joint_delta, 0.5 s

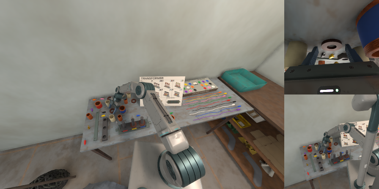R joints -26 78 28 60 11 54 69, 464 500 18, -45 40 -80, -66 -75 0, 74. Torso joints 602. Base. Head 6 49. Camera 1 158 810, 66 7 -75, 10 -99 0

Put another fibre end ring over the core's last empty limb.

R502490501510501499502474 E501500
